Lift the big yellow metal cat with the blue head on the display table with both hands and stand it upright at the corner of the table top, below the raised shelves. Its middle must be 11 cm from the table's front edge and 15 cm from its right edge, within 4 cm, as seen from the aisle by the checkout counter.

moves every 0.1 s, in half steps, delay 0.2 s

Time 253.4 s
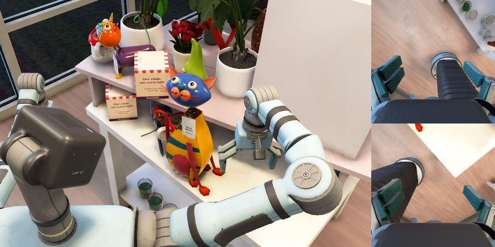C543 R545686407500600500600500503120e559629349 L388726471500600500600500503120e389688414

hold
R500494500 L500494500
R500480500e500480500 L500480500e500482500
R500466500e503468500 L500466500e500466500
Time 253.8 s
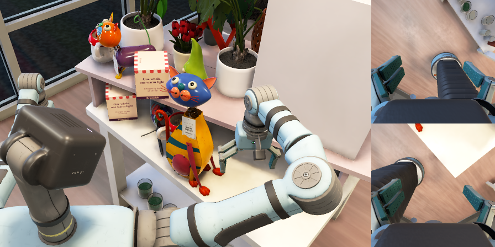C543 R545686407500600500600500503120e559629349 L388726471500600500600500503120e389688414

R498464499e504464501 L500462500e500460500
R498474499e503474500 L500476497e500474500
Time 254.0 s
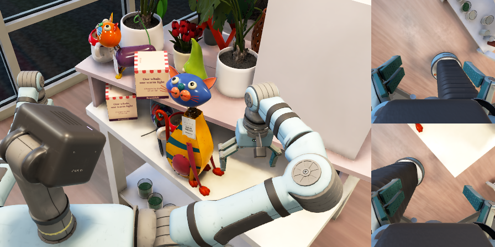C543 R545681408500600500600500503120e559625349 L388722471500600500600500503120e389684414

L500490500
L500498500
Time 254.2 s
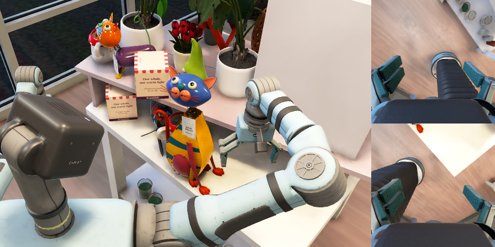C543 R545678407500600500600500503120e559622349 L388719471500600500600500503120e389680414

L500500500
hold
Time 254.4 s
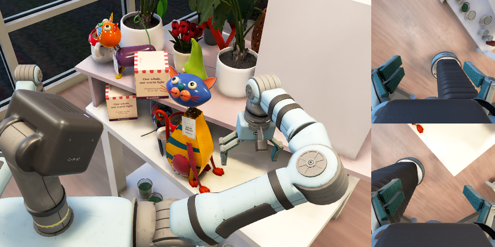C543 R545678407500600500600500503120e559621349 L388719471500600500600500503120e389680414

hold
R490510510509500502500 L515488504502508497500
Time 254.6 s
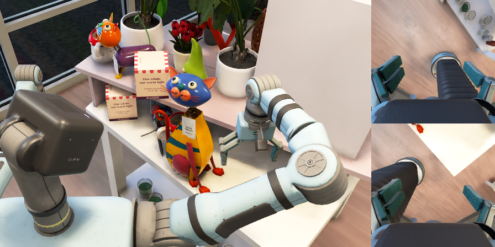C543 R545678408500600500600500503120e559621349 L388719471500600500600500503120e389680414

R477522523519500505500 L534478509505518491500
R466532534527498508500 L549468512507526488500
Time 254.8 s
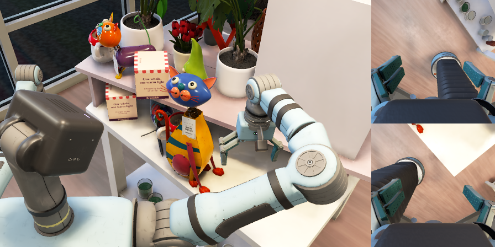C543 R545678408500600501600500503120e559621349 L388719471500600500600500502120e389680414

R460538542531498512500 L557464514508528486500
R456538547533496513500 L561462512511530486500
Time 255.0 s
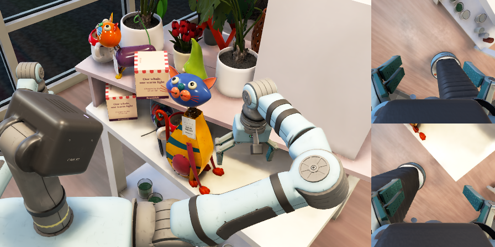C543 R542682411498600509600502503120e561624348 L392716472504600502600496494120e390679414

R451540550534496511500 L561460512511530486500
R452538549534498509500 L558462510511530486500
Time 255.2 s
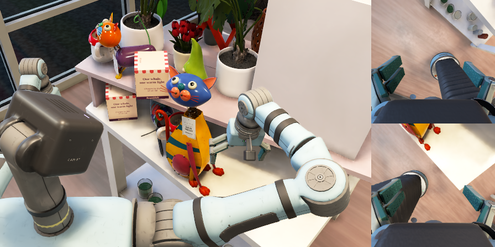C543 R537686416494598521600505504120e564630348 L399712473510599504598491482120e392677415

R454536550537500508500 L558462507514530485500
R454536553537500508500 L556462506517530485500
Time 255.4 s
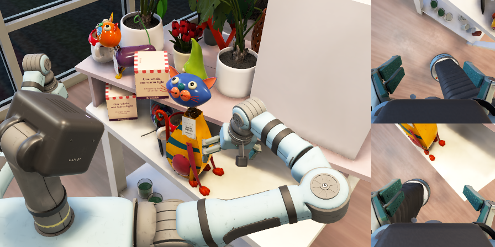C543 R533691421491594532600508506120e567637350 L406707474515599507595488471120e394675415

R457534552537500508500 L558462504515528487500
R458534548534500509500e501552508 L556462503515528487500
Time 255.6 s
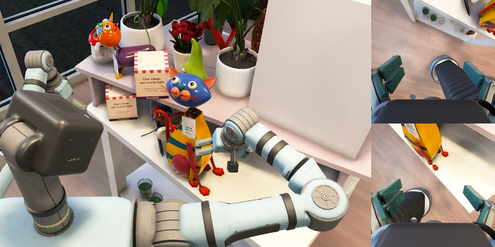C543 R528695426488589544599510507120e569648352 L412703475521597511590485459120e396674415

R456532544534500511500e500580510 L554460502517528488500
R454530540533500513500 L554460502518528486500
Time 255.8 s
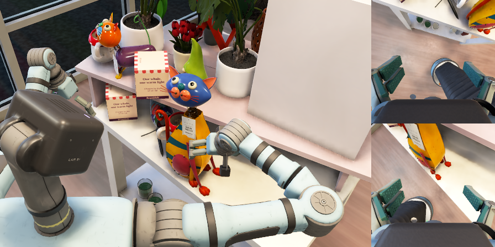C543 R524699432486582555599511508120e570657354 L418699475527595514584483449120e398673415

R455528538535500514500 L557462501518528486500
R459528537535502514500 L557460501520528488500
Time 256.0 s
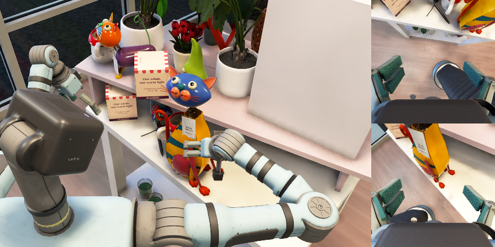C543 R520702436483575564599514510120e570664355 L424695476533593517578484439120e400672415

R458528531533504516500 L557460501521526486500
R458526528532506517500 L558460500521526486500
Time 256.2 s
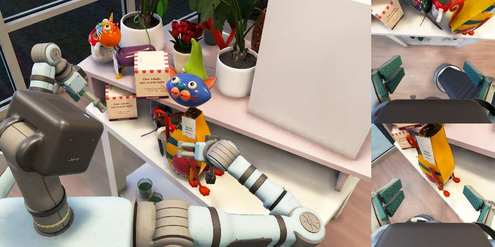C543 R514706441479563575598518512120e566686356 L432689476540589520568486428120e403672415

R463524525532508515500 L554460499520526488500
R466524524530512513500 L556458500521526486500
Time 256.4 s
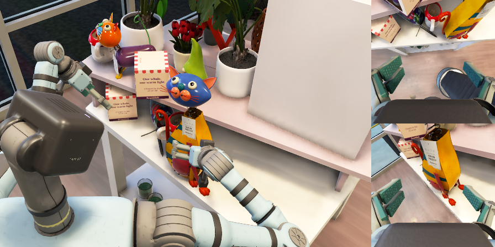C543 R510709445477552582597523512120e559701354 L439685476547586522560488421120e405671414

R467522523530514513500 L556460500522524484500
R471522521529518512500 L553462500524524486500
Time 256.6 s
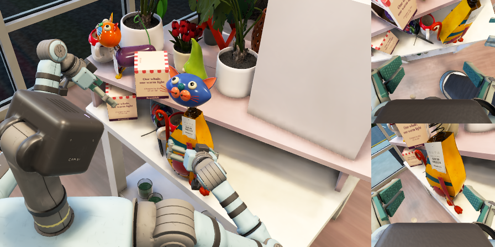C543 R507711447478544587596525512120e554708352 L443682476551583524553491416120e406670414

R474520520525522510500 L553464500524524486500
R477518520525524507500 L550466501524522486500
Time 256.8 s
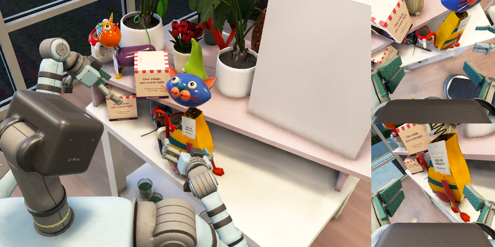C543 R504713450481533592595529509120e541720349 L449677476558578525545496411120e407669414

R481514521525526504500 L547470501524522486500
R487510520524526498500 L544478502524522486500
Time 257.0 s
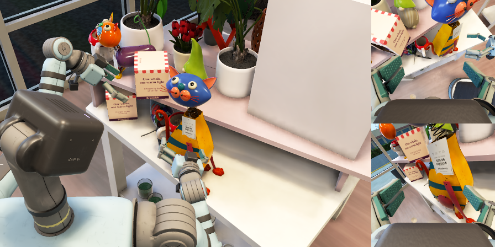C543 R501715452488524596595531504120e526729346 L455674475564572526536502407120e409669414

R490508520524522496500 L539486502524522486500
R493504515521516496500 L528496504520518488500
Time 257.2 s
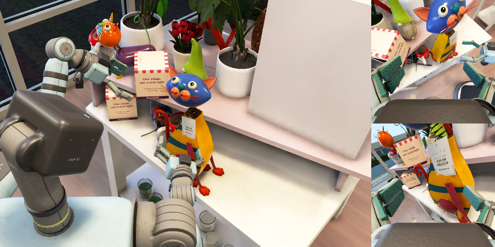C543 R500717455500513599595531496120e504734343 L461670475571565527526510404120e411669413

R497502510518510496500 L516502505515514491500
L508502503
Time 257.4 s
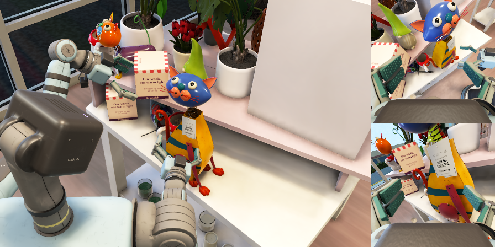C543 R499717457505506600595530493120e500734343 L464669476575561526521516404120e411669413

R500500500504502498500 L503500500502502497500
hold
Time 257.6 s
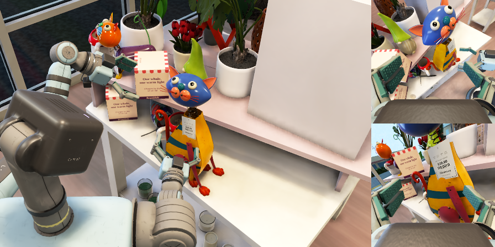C543 R499718458508500600595529492120e495734343 L466670476578558525517520403120e411670413

hold
R518498532500510500500
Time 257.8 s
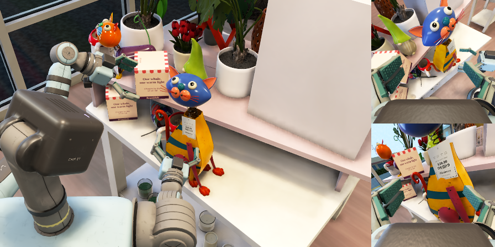C543 R499718458509500600595529492120e495734342 L466670476578557525517520403120e411671413

R538498562500522500500
R541500562499524502500
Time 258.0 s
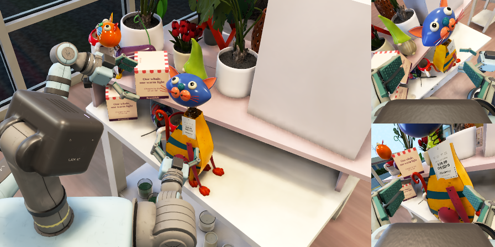C543 R499718458509500600595529491120e495734342 L466669476578557525517520403120e411671413

R530502543499522502500 L502502501
R524500534500522500500 L501500498498502499500
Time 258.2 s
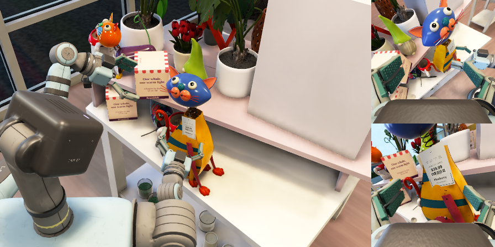C543 R505717467520500598594529481120e495734353 L466670476578557526517520404120e411671413

R524498531500524500500 L501498496
R525498532500524500500
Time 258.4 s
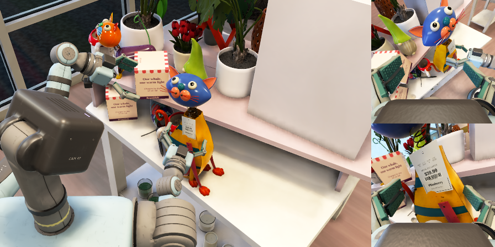C543 R508718471527499596592529474120e493733358 L466670476578557525517519403120e411671413

R522500530499524502500
R514500518 L500500500
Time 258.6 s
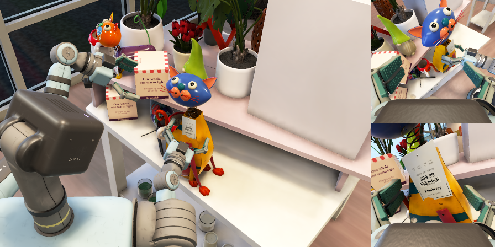C543 R510717475536499593589529466120e491732363 L466669476579557525517519403120e410671413

R505500506498506499500
hold
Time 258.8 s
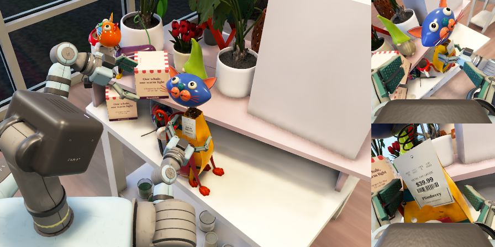C543 R512717477541500591587530461120e490732365 L466670476579557525517519403120e410671413

R500498497500500500460
R500500497500500500460
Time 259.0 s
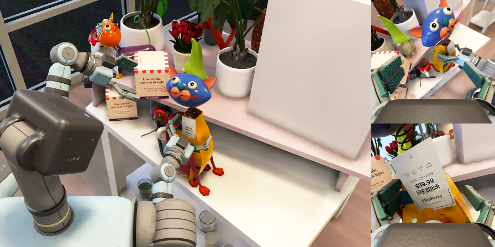C543 R512717477542500591587529460120e490731366 L466670476579557524516519403120e410671413

R500500500500500500460
R500500500500500500460
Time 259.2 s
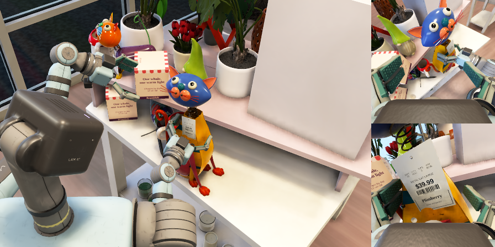C543 R512717477542500591587529460118e490731366 L466669476579557525516519403120e410671413

R500500500500500500490
R500500500500500500490
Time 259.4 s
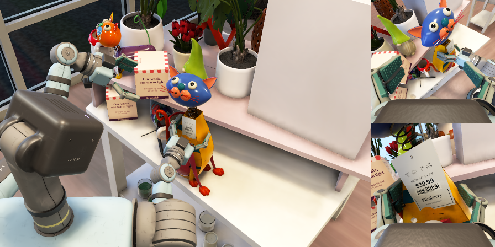C543 R512717477542500591587529460104e490731366 L466669476579557525516519403120e410671413

R499500502500498500490
R494498505500492497500
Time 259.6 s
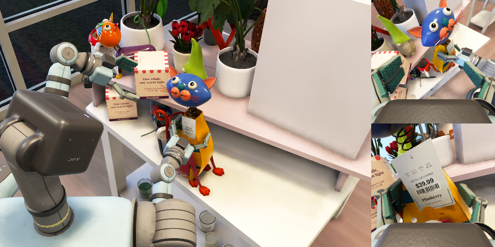C543 R512717477542500591587529460104e490731366 L466670476579557524516519403120e410671413

R485498509498484493500
R475498513494476488500
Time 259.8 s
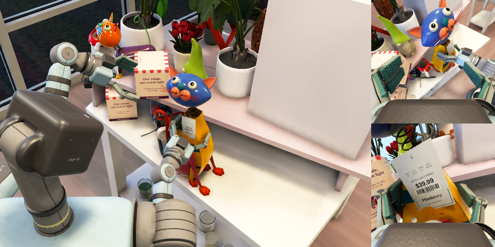C543 R512717477541500591588529461104e490731366 L466669476579557525516519403120e410671413

R467498513495472484500
R460500509496470479500
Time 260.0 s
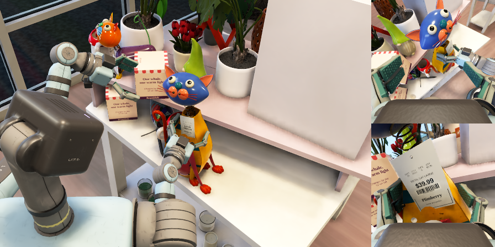C543 R510717479534500594591526467104e491731366 L466669476579557525516519403120e410671413

R457502507496472479500 L504502501
R464504505498478480500 L524516508
